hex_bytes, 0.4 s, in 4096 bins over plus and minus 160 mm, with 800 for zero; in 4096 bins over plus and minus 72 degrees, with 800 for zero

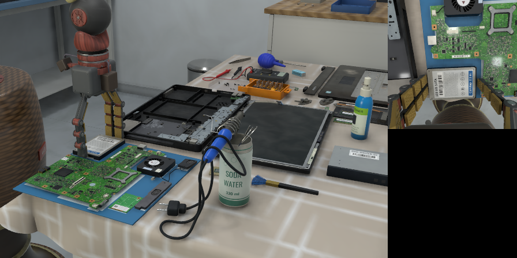R -205 438 965, -1 100 0, -44 0 -90, 105. Base. Camera 457, 0 39 92, 100 -1 0

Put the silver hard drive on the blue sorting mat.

7FA7FF6A7800800800351800800800
